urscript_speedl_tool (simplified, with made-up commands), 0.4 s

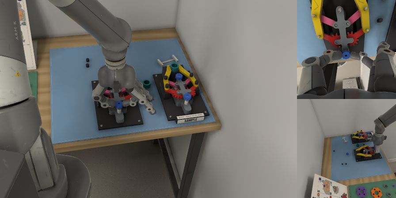R -53 794 752, 5 100 1, 100 -5 5, 19, tips 0 -23 157, 30 103 173, 0 19 160, -30 106 171. Base. Camera 1658, 4 71 70, 100 -5 0

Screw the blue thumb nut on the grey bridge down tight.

speedl(in_tool([-0.004, -0.002, 0.002, 0.00, -0.10, 1.82]), a=5)
rq_move(248)
set_thumb([0.000, 0.000, 0.000])
set_index([0.000, -0.001, 0.002])
set_middle([0.000, 0.000, 0.000])
set_ring([0.000, -0.012, 0.006])
set_base([0.000, 0.000, 0.000])
